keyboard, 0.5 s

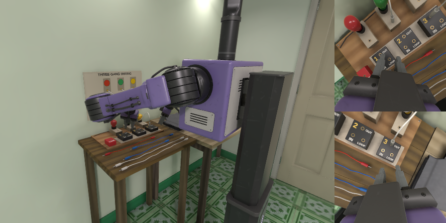R -26 405 1124, -37 89 25, 17 -20 96, 30. L -217 402 1011, -12 90 41, 99 16 -5, 30. Base. Camera 498, 1 29 96, 100 -3 0

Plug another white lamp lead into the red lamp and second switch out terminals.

R> d43 f1 s19 i3 q10 l18 L> a1 f1 s75 k17 e8 j5
